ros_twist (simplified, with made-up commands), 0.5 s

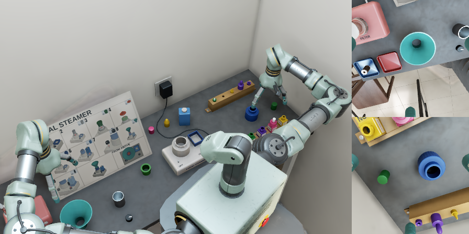R 283 -610 138, 0 0 -100, 93 38 0, 142, tips 0 -79 147, 68 40 147, -69 40 147. L 515 286 284, 0 0 -100, 0 -100 0, 142, tips 0 82 147, 71 -41 147, -71 -41 147. Base. Camera -239 459 1378, 45 -45 -77, -72 -70 -2

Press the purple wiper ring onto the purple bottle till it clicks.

right_twist: {linear: {x: 0.069, y: -0.042, z: 0.017}, angular: {x: 0.01, y: 0.00, z: 0.42}}
right_gripper: {position: 0.102}
right_thumb: {thumb_x: 0.000, thumb_y: 0.014, thumb_z: 0.000}
right_index: {index_x: -0.029, index_y: -0.018, index_z: -0.001}
right_middle: {middle_x: 0.030, middle_y: -0.018, middle_z: 0.000}
left_twist: {linear: {x: 0.000, y: 0.000, z: 0.000}, angular: {x: 0.00, y: 0.00, z: 0.00}}
left_gripper: {position: 0.142}
left_thumb: {thumb_x: 0.000, thumb_y: 0.000, thumb_z: 0.000}
left_index: {index_x: 0.000, index_y: 0.000, index_z: 0.000}
left_middle: {middle_x: 0.000, middle_y: 0.000, middle_z: 0.000}
cmd_vel: {linear: {x: 0.000, y: 0.000}, angular: {z: 0.000}}
